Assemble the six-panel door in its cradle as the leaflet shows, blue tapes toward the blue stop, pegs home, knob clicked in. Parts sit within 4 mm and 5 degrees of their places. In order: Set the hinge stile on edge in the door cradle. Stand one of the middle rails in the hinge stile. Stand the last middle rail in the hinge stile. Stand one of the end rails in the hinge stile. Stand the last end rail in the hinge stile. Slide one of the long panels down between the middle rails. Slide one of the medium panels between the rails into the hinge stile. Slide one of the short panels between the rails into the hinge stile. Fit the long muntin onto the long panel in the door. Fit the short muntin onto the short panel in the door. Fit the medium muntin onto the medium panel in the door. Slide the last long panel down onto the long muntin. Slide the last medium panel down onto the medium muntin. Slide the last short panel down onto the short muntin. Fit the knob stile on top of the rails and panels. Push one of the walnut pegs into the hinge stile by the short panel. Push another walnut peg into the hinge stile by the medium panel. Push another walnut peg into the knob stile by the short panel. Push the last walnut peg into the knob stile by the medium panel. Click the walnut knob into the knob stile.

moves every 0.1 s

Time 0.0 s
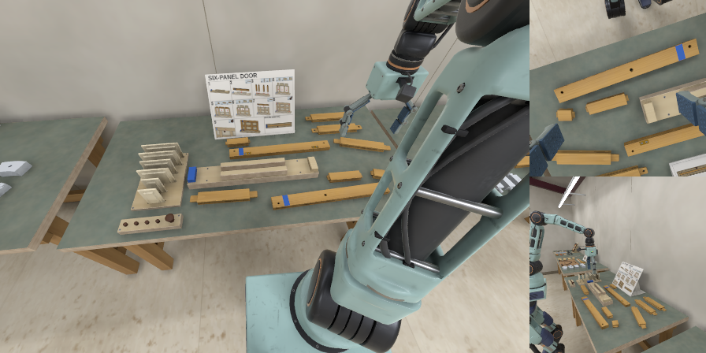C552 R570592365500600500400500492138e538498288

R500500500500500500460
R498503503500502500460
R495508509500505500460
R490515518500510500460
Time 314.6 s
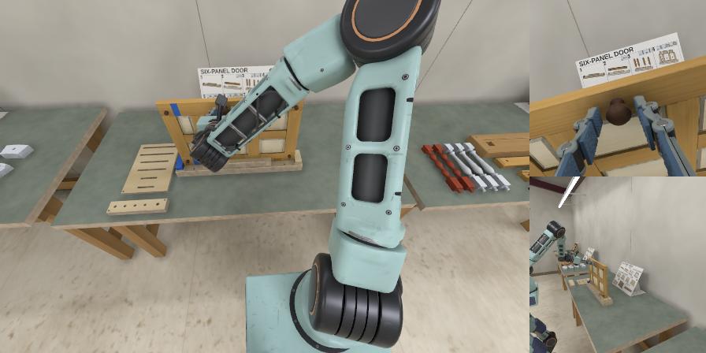C552 R463597396494530595600500506046e532517323

R500498497501500501500e520521519
R501495489e509507506
R503491479499500500500e506492491
R507486473496500500500e510480477
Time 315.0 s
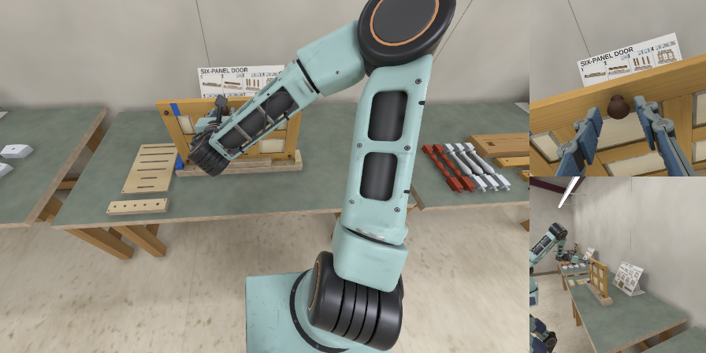C552 R464594390494531595600501507046e539521326

R514481472492500499500e520473464
R520477473488500499500e532471453
R523474473485500499500e542478451
R525471472484500499500e550492460
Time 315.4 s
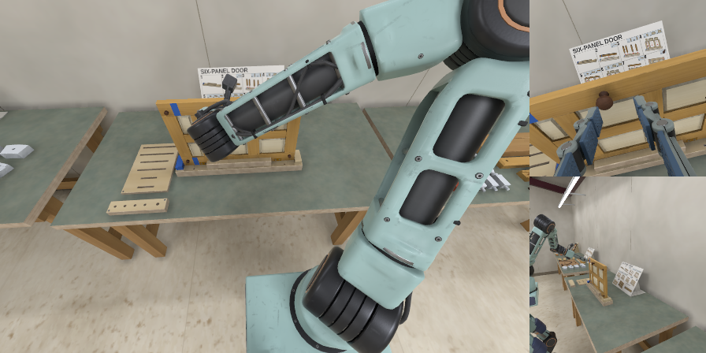C552 R473584377494548587600500507046e552510308

R526469471483500499500e554507473
R526469471483499499500e550517485
R524471472484499499500e540519492
R519478479487500499500
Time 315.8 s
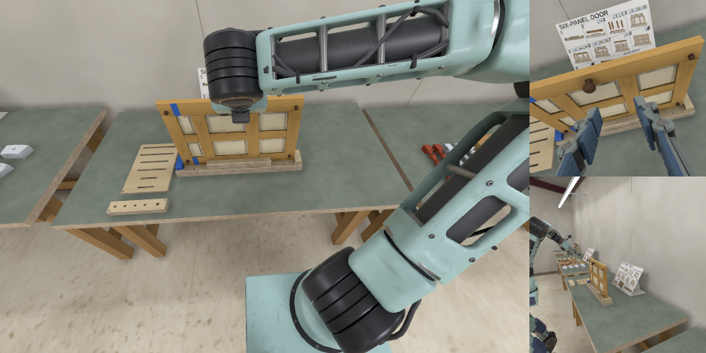C552 R484571365494568573600501508046e573516300

R512487487492500499500
R505494494496501499500
R502498498
hold
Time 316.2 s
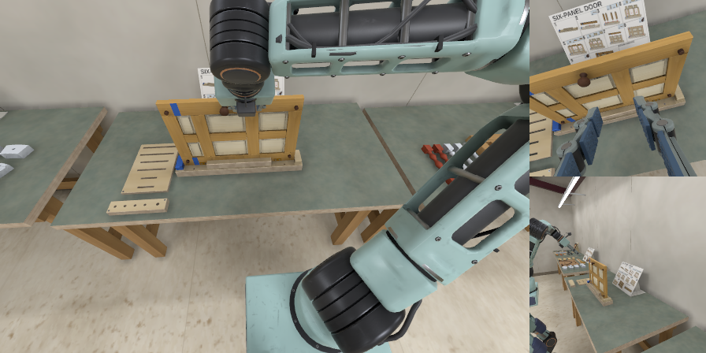C552 R486569362495572569600500507046e577518300

hold
hold
hold
hold
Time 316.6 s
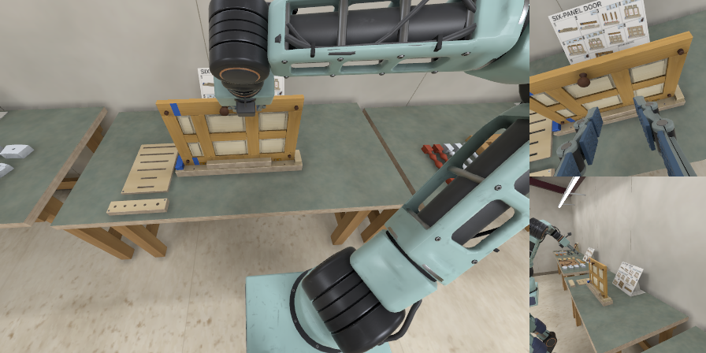C552 R486569362495572569600500507046e577518300

hold
hold
hold
hold
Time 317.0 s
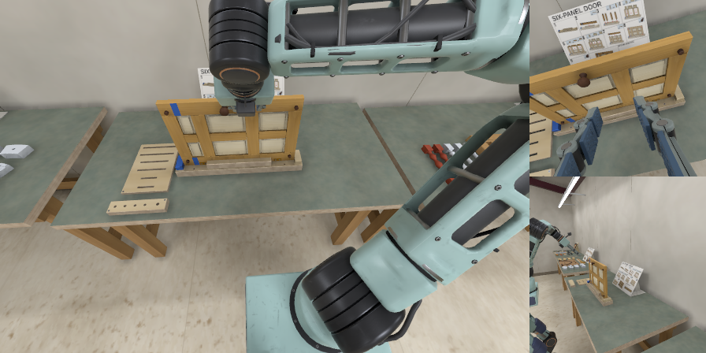C552 R486569362495572569600500507046e577518300

done
